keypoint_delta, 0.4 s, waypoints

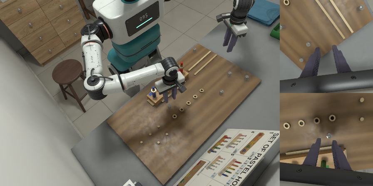R 37 867 495, 0 100 0, -91 0 -41, 32. L 362 796 746, 0 100 0, -21 0 98, 36. Base. Camera 970, -11 84 53, 99 14 0

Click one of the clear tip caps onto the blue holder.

R497531489491500511508499484 L500500500 B500500500
